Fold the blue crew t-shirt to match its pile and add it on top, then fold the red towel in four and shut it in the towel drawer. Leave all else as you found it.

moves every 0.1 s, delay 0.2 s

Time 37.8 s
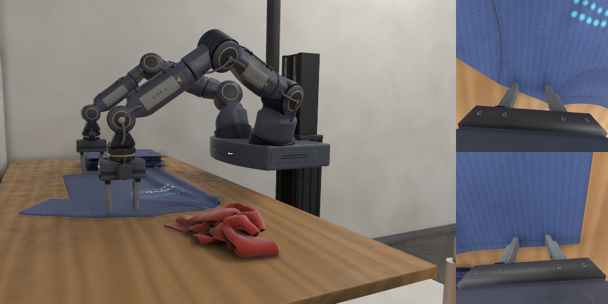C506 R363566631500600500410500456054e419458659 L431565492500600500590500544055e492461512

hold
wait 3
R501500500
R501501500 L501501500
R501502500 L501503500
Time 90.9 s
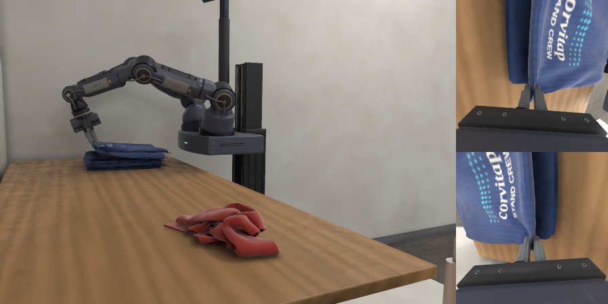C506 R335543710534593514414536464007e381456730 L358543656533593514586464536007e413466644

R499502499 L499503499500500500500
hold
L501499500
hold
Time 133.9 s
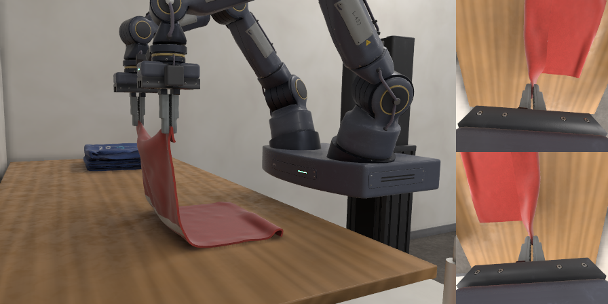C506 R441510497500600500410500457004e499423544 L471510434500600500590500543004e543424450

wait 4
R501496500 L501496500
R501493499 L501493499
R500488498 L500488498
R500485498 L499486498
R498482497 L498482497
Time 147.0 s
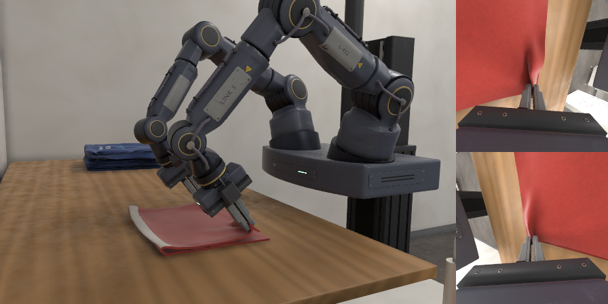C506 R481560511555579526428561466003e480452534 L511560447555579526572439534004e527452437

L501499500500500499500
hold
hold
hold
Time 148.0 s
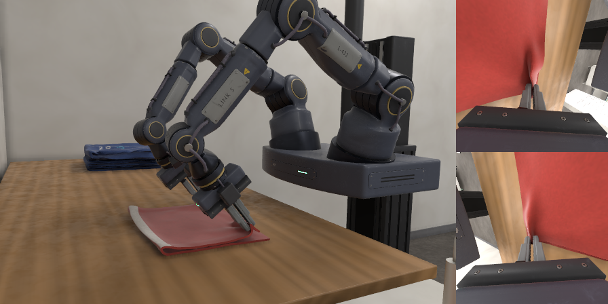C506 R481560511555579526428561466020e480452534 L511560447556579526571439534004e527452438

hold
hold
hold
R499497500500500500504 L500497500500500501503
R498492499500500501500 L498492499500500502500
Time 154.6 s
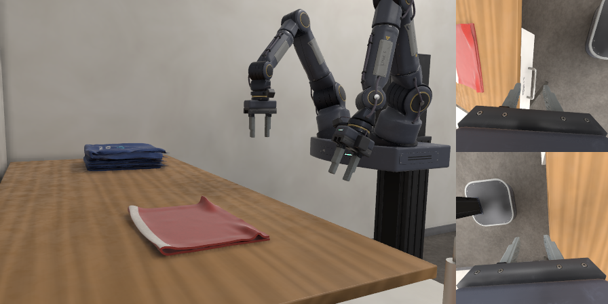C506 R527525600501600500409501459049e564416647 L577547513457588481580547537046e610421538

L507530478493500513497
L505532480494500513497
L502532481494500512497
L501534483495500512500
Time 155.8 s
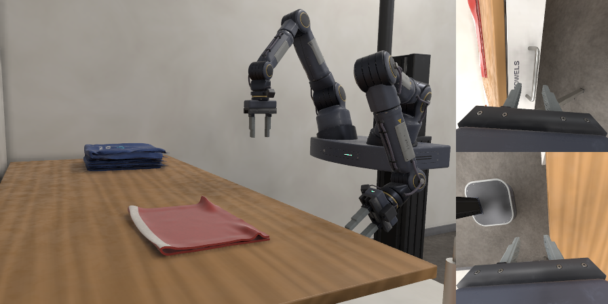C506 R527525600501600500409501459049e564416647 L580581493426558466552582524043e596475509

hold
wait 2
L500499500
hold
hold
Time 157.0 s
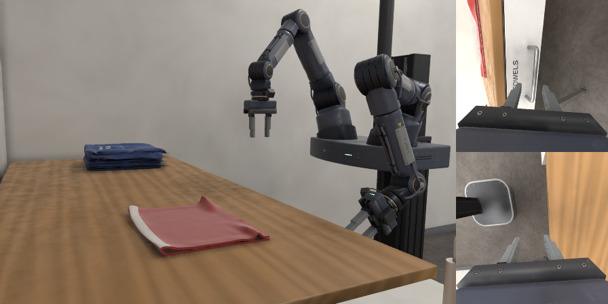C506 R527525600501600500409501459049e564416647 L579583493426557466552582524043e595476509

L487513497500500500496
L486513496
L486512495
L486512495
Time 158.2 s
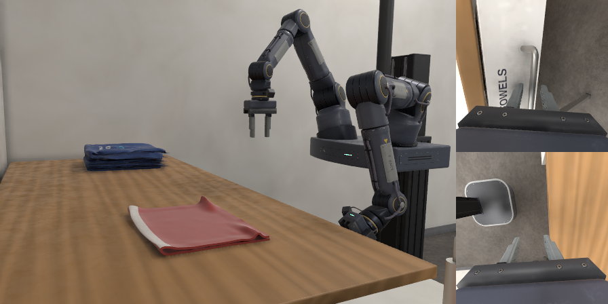C506 R527525600501600500409501459049e564416647 L565595487426557466552582524036e591485512

L499500500500500500464
hold
hold
hold
hold
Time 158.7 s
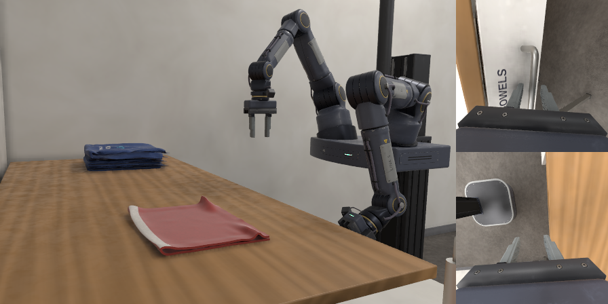C506 R527525600501600500409501459049e564416647 L565595487425557466552582524022e591485512

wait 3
L503499502
L505499503
L508499504
L512499506
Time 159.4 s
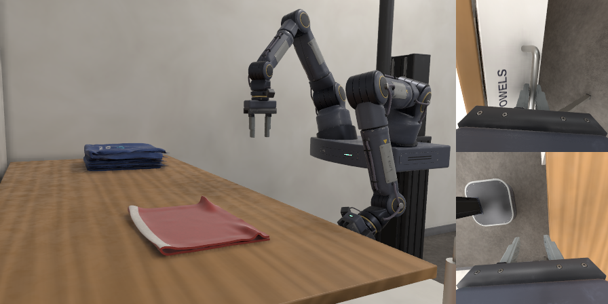C506 R527525600501600500409501459049e564416647 L564595487425557466552582525012e591485511

L516499508
L517499508
L518499508
L518499508
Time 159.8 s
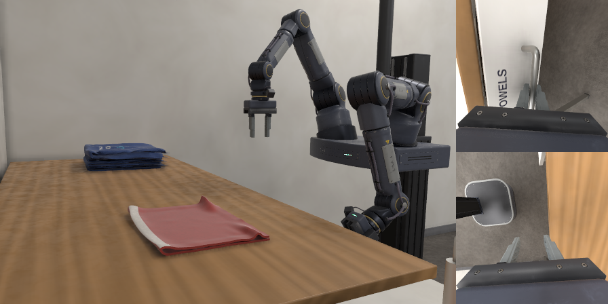C506 R527525600501600500409501459049e564416647 L569595489425557466552582525012e593486510

L519499508
L518499508
L518499508
L519499508
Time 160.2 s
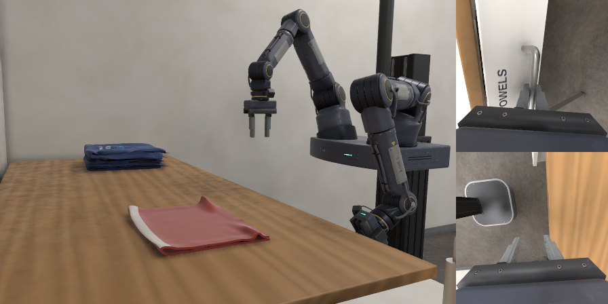C506 R527525600501600500409501459049e564416647 L576595493425557466552582525012e594488509

L519499508
L519499508
L519499507
L519499507
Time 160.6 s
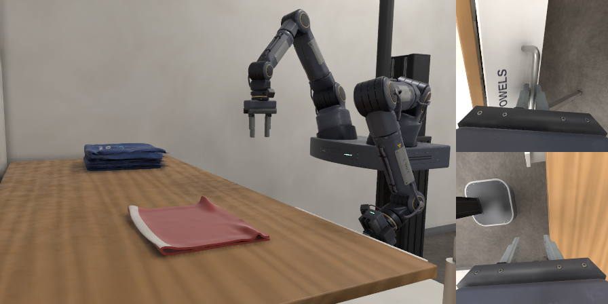C506 R527525600501600500409501459049e564416647 L583595496425557466551582525012e597490507

L519499507
L519499507
L519499507
L519499507
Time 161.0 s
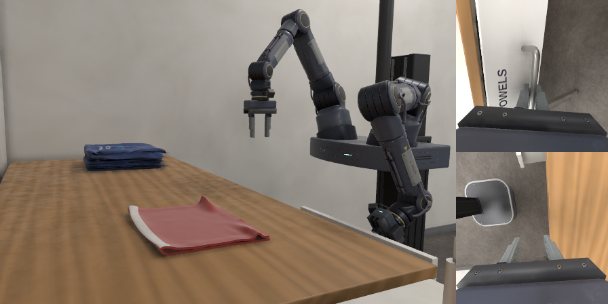C506 R527525600501600500409501459049e564416647 L590595499425557466551582525012e599493506

L519499507
L519499506
L519499506
L519499506
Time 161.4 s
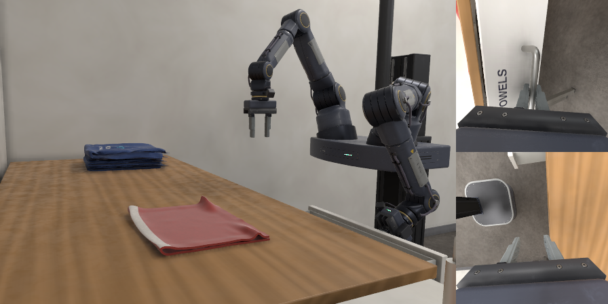C506 R527525600501600500409501459049e564416647 L597595503425557466551582525012e602497504

L520499506
L520499506
L518499505
L516499504
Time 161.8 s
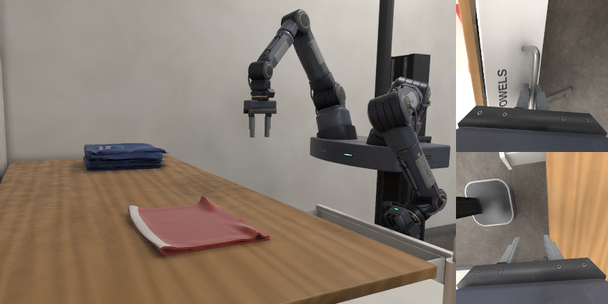C506 R527525600501600500409501459049e564416647 L603595506425557466551582525012e605501503

L514499503
L511499501
L508499500
L505499498499500499500
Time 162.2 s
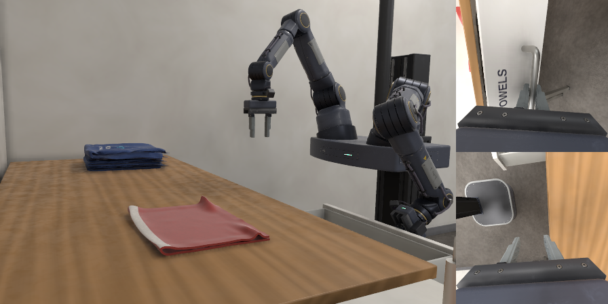C506 R527525600501600500409501459049e564416647 L609595509425557466551582525012e608504502

hold
hold
L504499498
L506499499
L508499500
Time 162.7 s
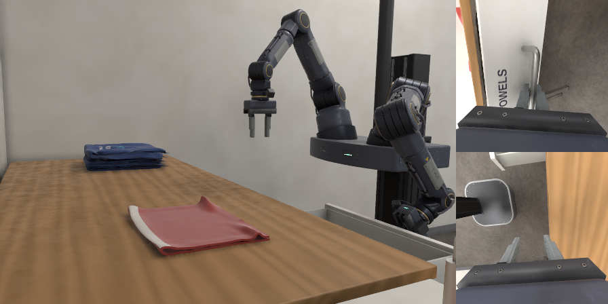C506 R527525600501600500409501459049e564416647 L610595509425557466551582525012e608504502

L508499500
L508499500499499499500
L508499500
L509499500
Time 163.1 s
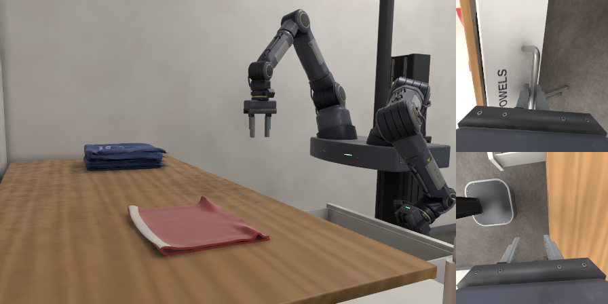C506 R527525600501600500409501459049e564416647 L612595510425557466551582525012e609506502

L509499500
L509499500
L508499500
L508499500499498499500
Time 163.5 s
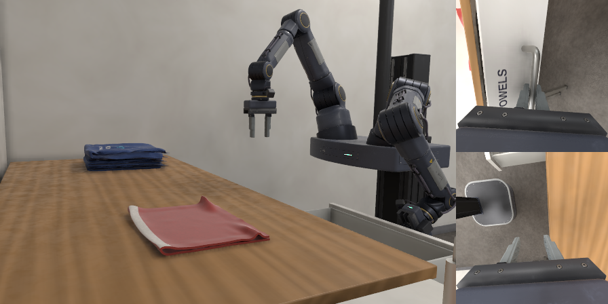C506 R527525600501600500409501459049e564416647 L614595511425557466551582525012e611507501

L508499500
L509499501
L509499501
L508499500
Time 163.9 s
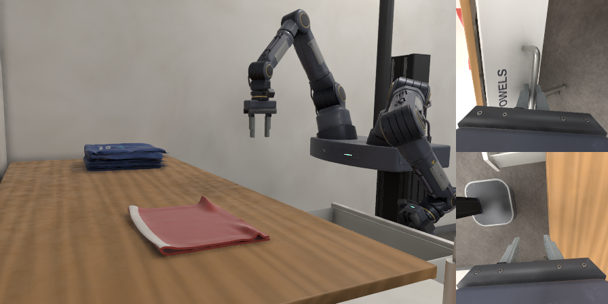C506 R527525600501600500409501459049e564416647 L616595512426557466552582525012e612509501

L508499500
L508499500
L508499500
L508499500
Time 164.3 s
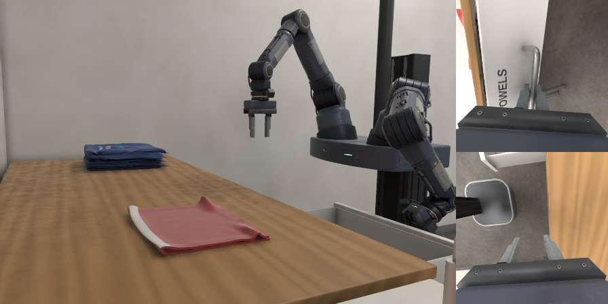C506 R527525600501600500409501459049e564416647 L618595513426557466552582525012e614510501

L508499500
L509499500
L509499500
L508499500
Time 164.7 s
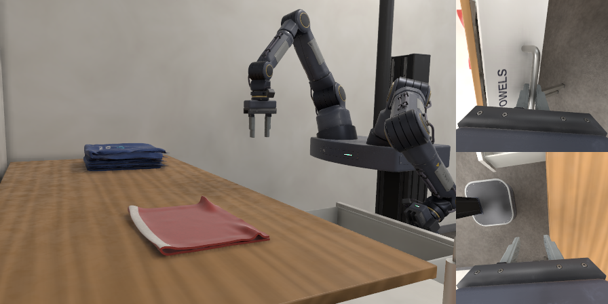C506 R527525600501600500409501459049e564416647 L621595515426557466552582525012e615512501

L508499500
L508499500
L509499501
L508499500
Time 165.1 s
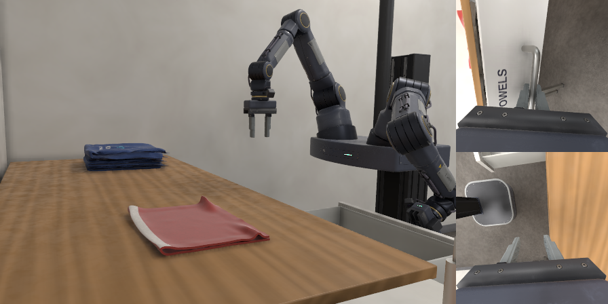C506 R527525600501600500409501459049e564416647 L623595516426557466552582525012e617513500

L508499500
L508499500
L508499500
L508499500
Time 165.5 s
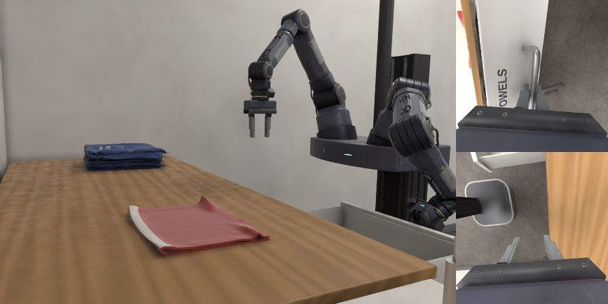C506 R527525600501600500409501459049e564416647 L625595517426557466552582525012e618515500

L508499501
L509499501
L508499500
L508499500
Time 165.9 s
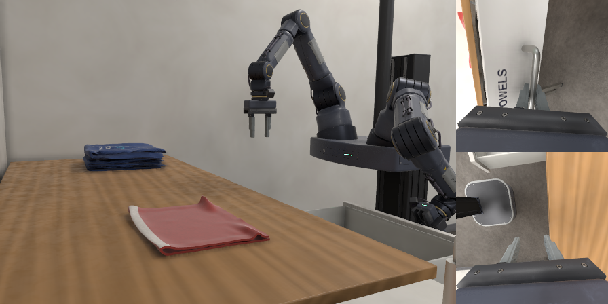C506 R527525600501600500409501459049e564416647 L627595518426557466552582525012e620516500

L508499500
L508499501
L508499500
L508499500
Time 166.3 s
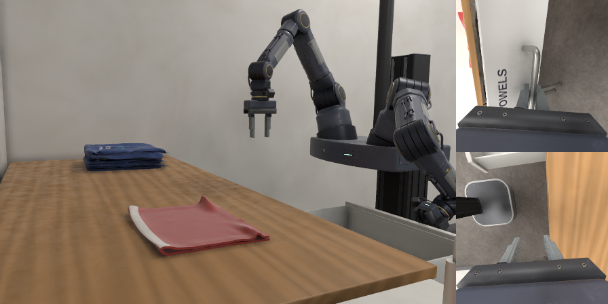C506 R527525600501600500409501459049e564416647 L630595519426557466552582525012e622518500

L508499501
L508499501
L508499501
L508499500
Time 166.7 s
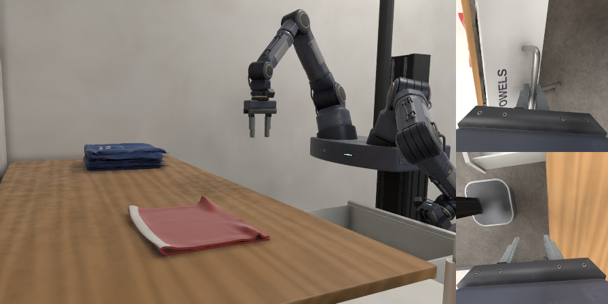C506 R527525600501600500409501459049e564416647 L632595520426557466551582525012e623520500

L508499501
L507499500
L505499499
hold
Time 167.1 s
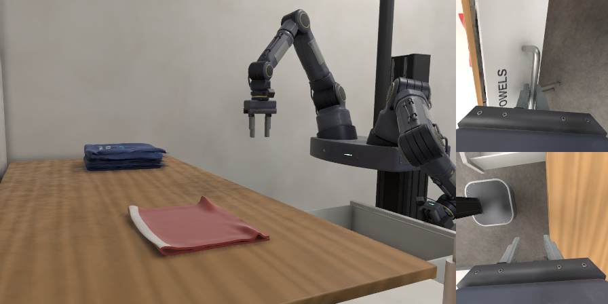C506 R527525600501600500409501459049e564416647 L634595521426557466551582525012e625521501

L503499498
hold
L501499501500500500500
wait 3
L500499501
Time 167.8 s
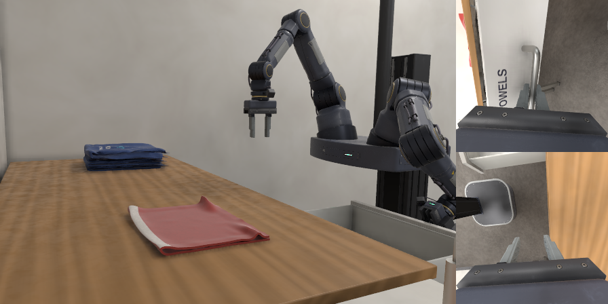C506 R527525600501600500409501459049e564416647 L634595521426557466551582525012e625521501

hold
hold
hold
L500499501500500500525
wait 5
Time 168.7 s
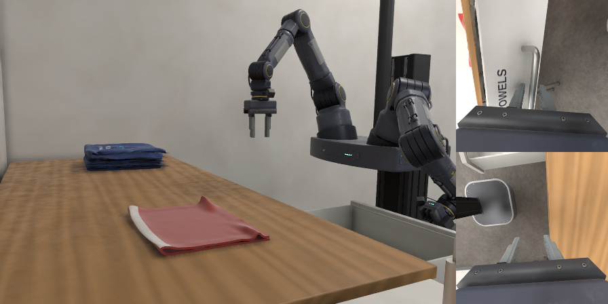C506 R527525600501600500409501459049e564416647 L634595521426557466551582526036e625521501

L501499501
L506497501499499499500e506498497
L512494502e512496494
L517489505500499498500e519493492
L519485507501500496504e522487490
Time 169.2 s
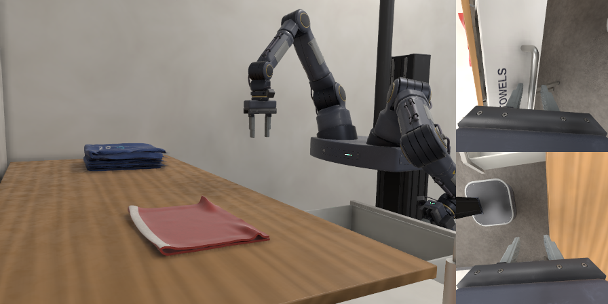C506 R527525600501600500409501459049e564416647 L636594521427558465552581526037e628521500

L517476505503499494500e517471485
L510467501506498492507e511451483
L504462499508496491500e505434483
L500460498509496490503e498426490
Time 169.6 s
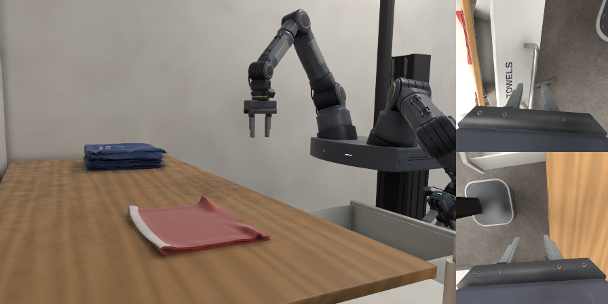C506 R527525600501600500409501459049e564416647 L643585523432565466558576530044e635509494

Re500500500 L498459497509496491500e485425498
L496459496509496491503
L495460495509496490500
L494462496510495490500
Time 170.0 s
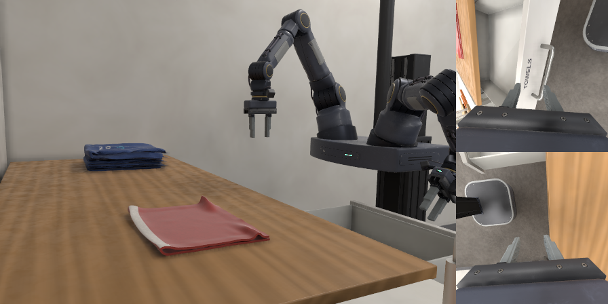C506 R527525600501600500409501459049e564416647 L642569521444578471565563543050e629479493

L492464496509491491500e457427540
L491467497508488492504e461433548
L488469497508487493500e464436559
L485470497507487493500e475431571
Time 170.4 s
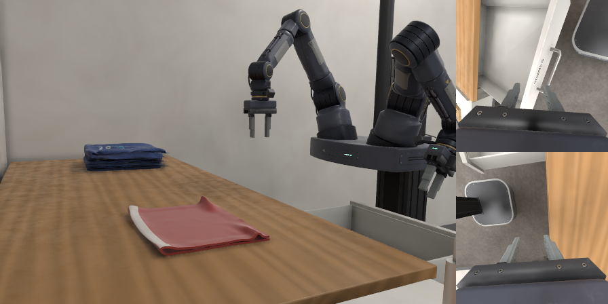C506 R527525600501600500409501459049e564416647 L639554519458588477566547558054e613450508

L483472498507487493500e492432579
L483474499507488494500e504439579
L482476499507488494504e492462576
L479477498506488494500e475483575
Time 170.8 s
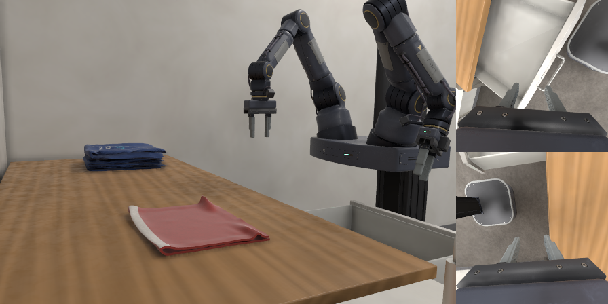C506 R527525600501600500409501459049e564416647 L632543518470593480558535573054e608423537

L474476498506487493500e466500576
L471475499507486493500e465511573
L469475500507486493504e466521565
L467477500507486494500e469527555
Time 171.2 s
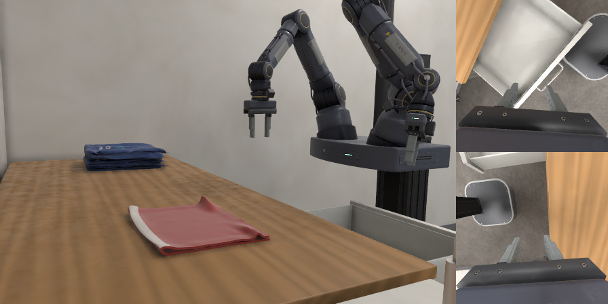C506 R527525600501600500409501459049e564416647 L623533517482597484547522585058e596421568

L465479500508486494500
L465482501508486494500
L466484502507487494504
L470488503506489495500
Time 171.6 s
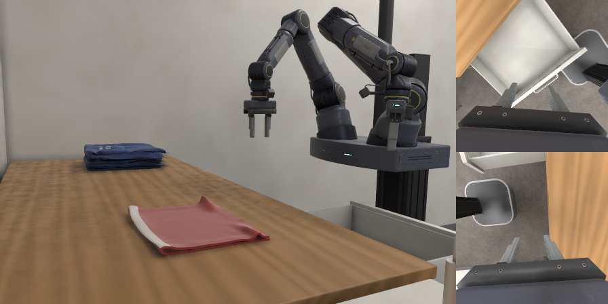C506 R527525600501600500409501459049e564416647 L608524517494600492531509595062e585432587

L477491502505492496500
L483494501504494498500
L489496500502496499500
hold
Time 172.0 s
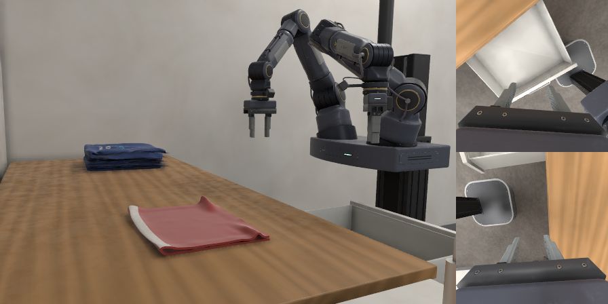C506 R527525600501600500409501459049e564416647 L598520518502600499519501598066e581438591

L499499501
hold
hold
B502500502
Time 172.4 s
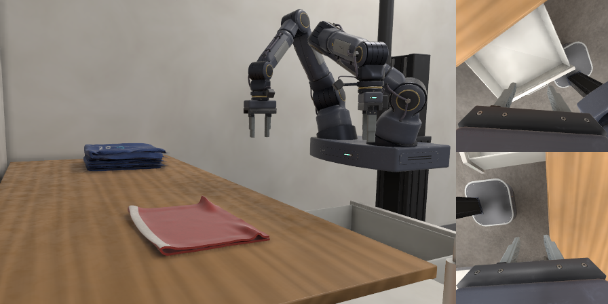C506 R527525600501600500409501459049e564416647 L596520518502600500517500598066e581438592

B508498507
B517495514
B527493523
L499500500 B537491531
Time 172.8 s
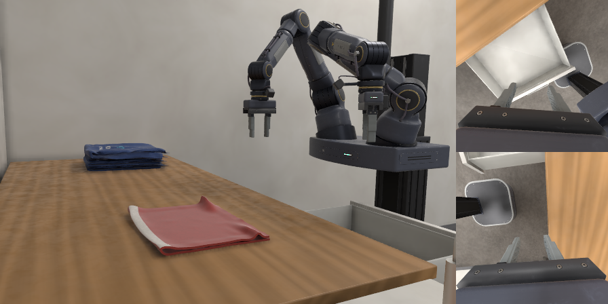C506 R525524597500600500410500457049e560416645 L596520517502600500516500599066e578438590

B546489539
B554487545
B560486550
B565485554
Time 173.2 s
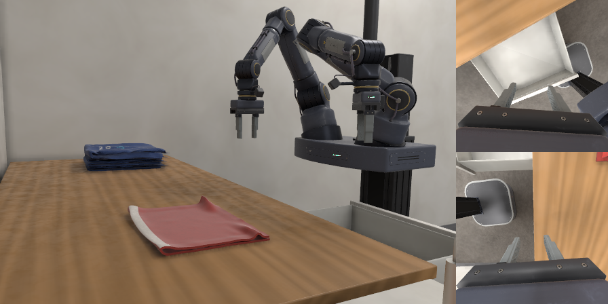C506 R510525582501600500415500448049e541416633 L589520509502600500505500600066e565438580

B568485557
B571484560
B572484560
B572484560
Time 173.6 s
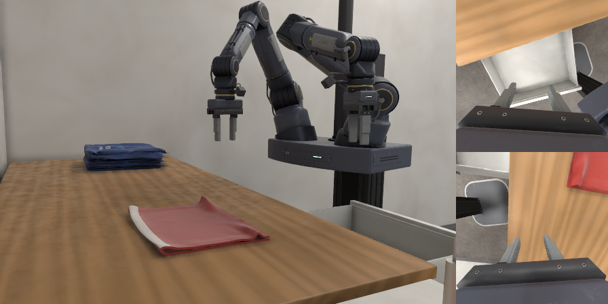C506 R492525555501600500424501435049e514416610 L581520495502600500490500599066e546438562

B569485557
B563486553
B559486550
B552488544
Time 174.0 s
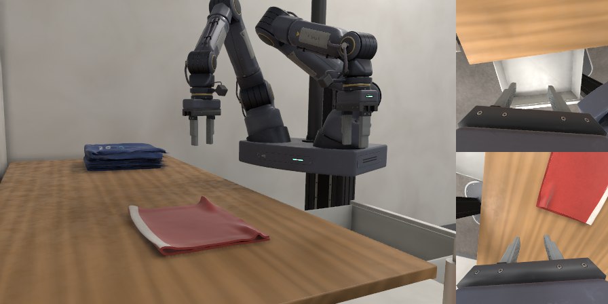C506 R477525525501600500435501424049e491416583 L576520480502600500473500596066e530438540

B543489536
B535491529
B525494521
B515496513
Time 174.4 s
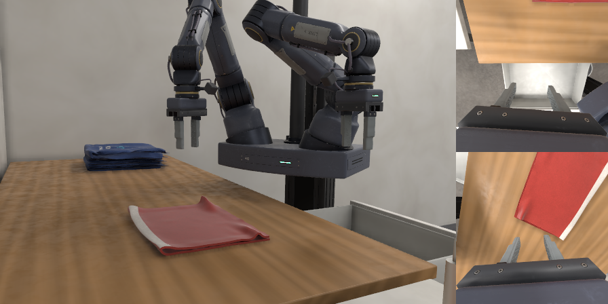C506 R471525503501600500444501417049e478416563 L573520470502600501463500593066e521438525

hold
hold
hold
hold
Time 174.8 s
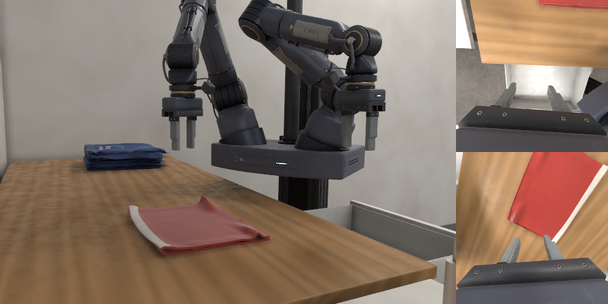C506 R470525499501600500446501416049e476415559 L573520468502600501461500592066e520438521

R499501497500498500500
R498501495500495500503
R497501491500493500500
R495502488500491500504
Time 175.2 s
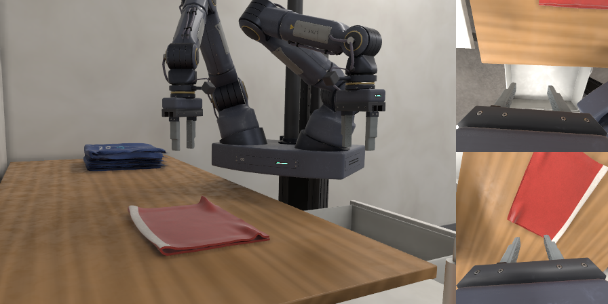C506 R470525498501600500449501414049e475416558 L573520468502600501461500592066e520438521

R494504484500488500500
R493505482500485500503
R493505481499484500500
R492505480499484500500
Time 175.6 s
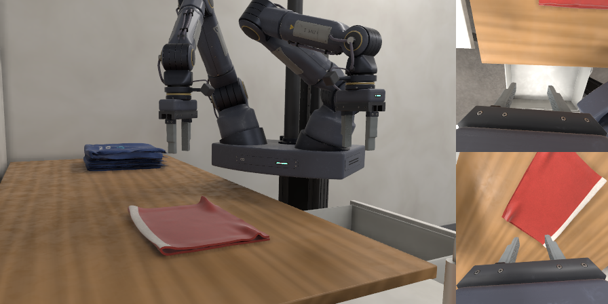C506 R467527491501600501464501407054e473420553 L573520468502600501461500592066e520438521

R492505480499484500500
R492505480500484500504
R492505480500485501500
R492505480500485501500
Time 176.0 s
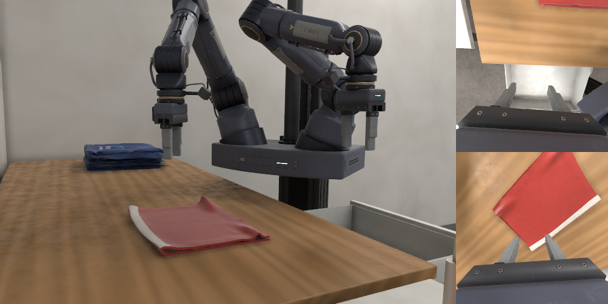C506 R464529483501600501486501401058e469426547 L573520468502600501461500592066e520438521

R493505480499484500500
R493505480499484500504
R492505481499485500500
R492504480500485500500
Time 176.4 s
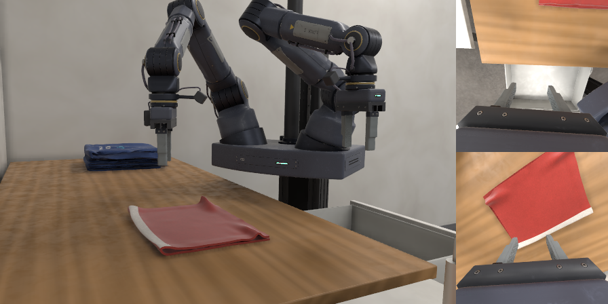C506 R460531474500600500508500400062e467432541 L573520468502600501461500592066e520438521

R492504480500484500500
R493505480500484500503
R494505483499487500500
R494504487499489500500
